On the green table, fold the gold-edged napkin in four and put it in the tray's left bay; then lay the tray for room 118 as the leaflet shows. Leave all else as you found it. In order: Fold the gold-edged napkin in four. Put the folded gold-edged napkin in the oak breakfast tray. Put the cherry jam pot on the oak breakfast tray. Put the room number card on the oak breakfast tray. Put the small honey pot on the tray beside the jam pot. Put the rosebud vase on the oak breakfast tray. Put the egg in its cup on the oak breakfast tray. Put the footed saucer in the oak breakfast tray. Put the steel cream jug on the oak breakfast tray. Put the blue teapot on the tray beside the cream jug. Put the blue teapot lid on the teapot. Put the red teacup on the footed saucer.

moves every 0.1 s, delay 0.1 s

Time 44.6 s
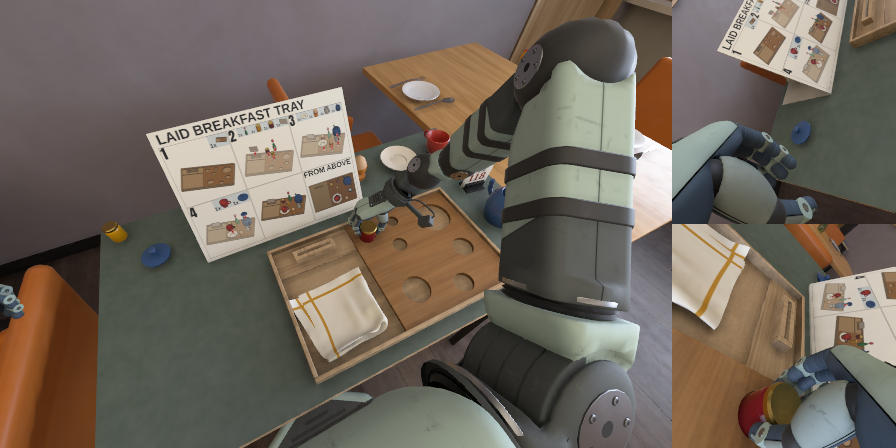C552 R519640351500600501400500497030t513517604i518559605m503559605r489552602e559534321 L387600279500600500477500403029t513481604i517440605m503440605r489440602e384558191 E474553

Rt500515497i500490498m501494499
Rt500505499i500497499m500498499
Rt501500500i500501500m500500499
Rt501499500m500501500r500501500
Ri500501500r500502500
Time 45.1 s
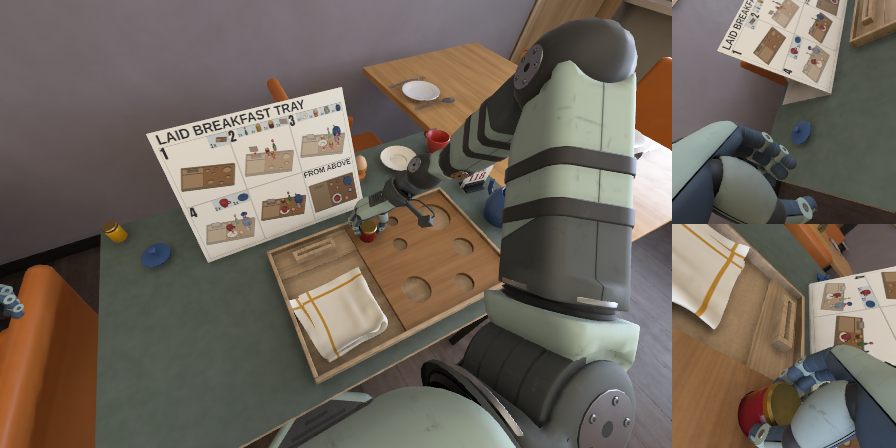C552 R520640351500600501400500497032t513516604i518560605m503560605r489552602e559534321 L387600279500600500477500403029t513481604i517440605m503440605r489440602e384558191 E474553

Rt500499500m500501500
Rt500497500i500503500m500503500r500504500
Rt500494500i499507500m500508500r500508500
Rt500492500i500510500m500510500r500510500
Rt500491500i500510500m500510500r500514500
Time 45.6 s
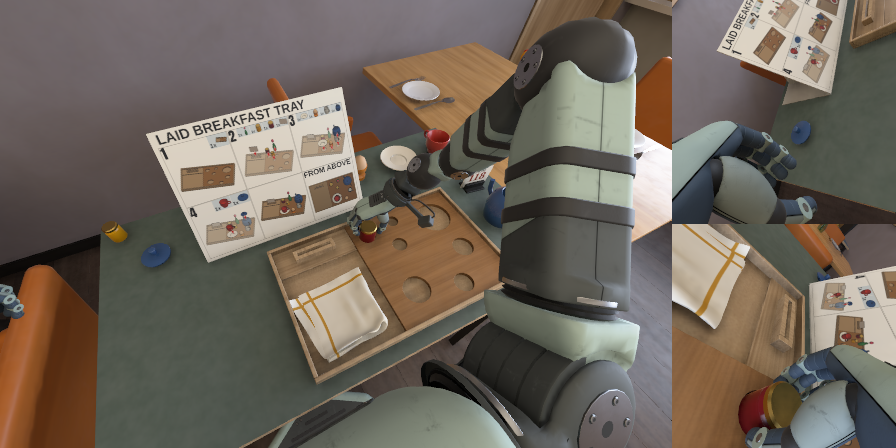C552 R520640351500600501400500497043t513511605i518566605m503566606r489559602e559534321 L387600279500600500477500403029t513481604i517440605m503440605r489440602e384558191 E474553

Rt500494500r500512500
Rr500510500
hold
hold
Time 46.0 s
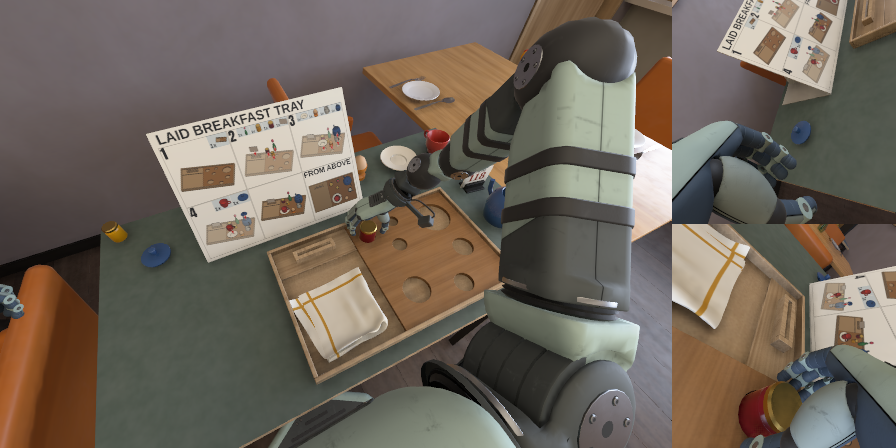C552 R520640351500600501400500497058t513504605i518574605m503574605r489573603e559534321 L387600279500600500477500403029t513481604i517440605m503440605r489440602e384558191 E474553

hold
hold
Rm501500500
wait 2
R501489499
R502478500500501500500t500502500i500498500m500498500r500499500
R510472504500505500500t500506500i500495500m500495500r500495500
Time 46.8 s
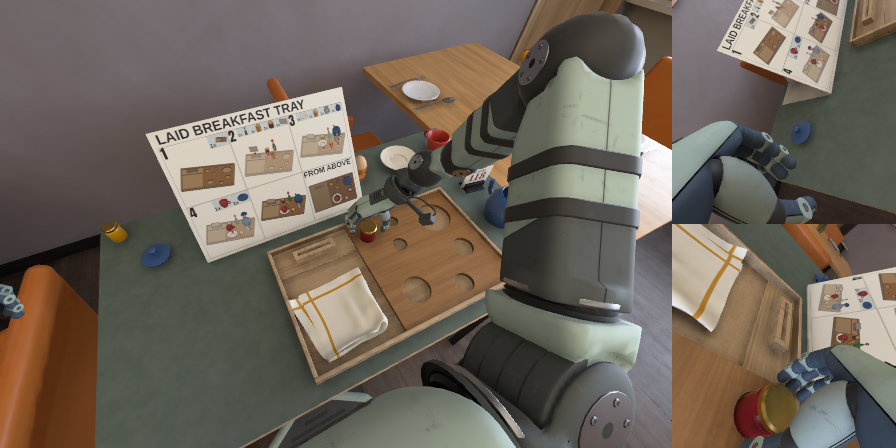C552 R520637351500600501400500497058t513504604i518574605m504574605r489575602e559532320 L387600279500600500477500403029t513481604i517440605m503440605r489440602e384558190 E474553

R520471510500509500500t500509500i500491500m500492500r500492500
R530474516500513501500t500511500i500490500m500490500r500490500
R536480519500516501500t500501500i500499500m500499500r500494500
R538485520499517500500t500507499i500496499m500498499r500494500
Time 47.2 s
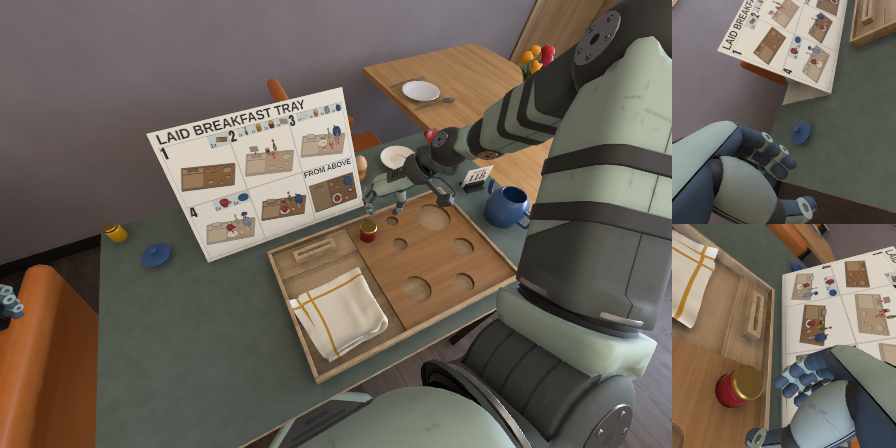C552 R529625357499600501401499513039t513513605i518565605m504565606r489566603e565525314 L387600279500600500477500403029t513481604i517440605m503440605r489440602e384558191 E474553

R537488521499517500500t500501500i500497500m500497500r500498500
R537492521500517500500t500504500i500495500m500495500r500497500
R538495521500518499500i500499500m500499500
R538498521500518499500t500511498i500495499m500498499
